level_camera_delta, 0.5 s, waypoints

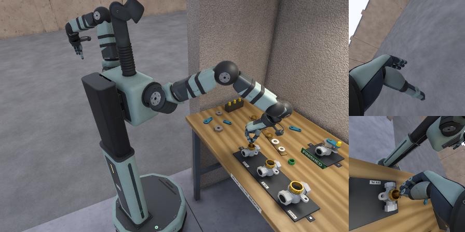R 302 705 765, 2 100 0, -94 2 35, 0, tips 13 36 105, 20 44 105, 5 39 104, -8 35 52. L -651 508 1460, -1 100 2, 42 2 -91, 81, tips 13 10 103, 18 -89 104, 3 -89 105, -11 -90 102. Base. Camera 810, -4 58 81, 100 7 0

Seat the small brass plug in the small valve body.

R501495499499510502519t499486499i500513501m501518502r500499503 L504498498500500500500
